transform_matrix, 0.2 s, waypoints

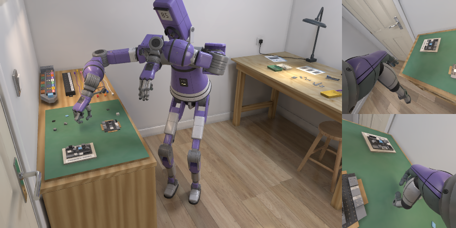R 546 -399 41, -1 0 -100, 97 -25 -1, 12, tips 18 28 107, 18 66 108, 6 43 74, -10 40 66. L 532 -39 250, 0 0 -100, -100 0 0, 96, tips 15 12 123, 21 -106 124, 4 -106 125, -13 -107 122. Base. Camera 1662 457 766, -84 -28 -46, -31 95 0
right matrix: 0.247 0.969 -0.014 0.546 0.969 -0.247 -0.002 -0.399 -0.006 -0.013 -1.000 0.041; gripper: 0.012; thumb: 0.018 0.028 0.107; index: 0.018 0.066 0.108; middle: 0.006 0.043 0.074; ring: -0.010 0.040 0.066
left matrix: 0.000 -1.000 0.000 0.532 -1.000 0.000 -0.001 -0.039 0.001 0.000 -1.000 0.250; gripper: 0.096; thumb: 0.015 0.012 0.123; index: 0.021 -0.106 0.124; middle: 0.004 -0.106 0.125; ring: -0.013 -0.107 0.122
base: 0.000 0.000 0.000

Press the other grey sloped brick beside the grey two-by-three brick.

right matrix: -0.015 1.000 -0.006 0.552 1.000 0.015 -0.002 -0.447 -0.002 -0.006 -1.000 0.040; middle: 0.007 0.044 0.073
